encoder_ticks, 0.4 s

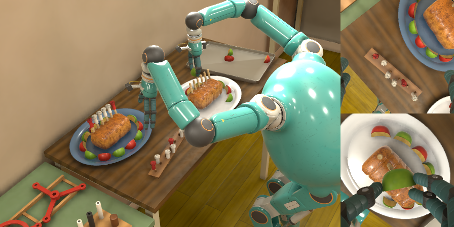R joints 141 40 -83 83 -64 95 -63, 488 19 1016, -1 -1 -100, 72 -69 0, 37, tips 0 -28 145, 12 29 147, -12 23 146. L joints 146 107 -85 102 -78 110 -15, 438 450 1090, 18 11 -98, 75 -66 7, 126, tips 0 75 145, 12 -74 147, -12 -74 147. Torso joints 365. Base. Camera -394 1415 2048, 47 -64 -61, -83 -56 -6
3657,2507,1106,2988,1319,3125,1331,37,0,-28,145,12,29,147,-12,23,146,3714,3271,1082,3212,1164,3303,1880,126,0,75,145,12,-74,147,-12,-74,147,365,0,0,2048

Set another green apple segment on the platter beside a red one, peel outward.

3633,2323,1113,2874,1275,3086,1116,22,0,-23,144,12,20,145,-12,24,146,3715,3269,1082,3212,1165,3304,1881,126,0,75,145,12,-74,147,-12,-74,147,365,0,0,2048
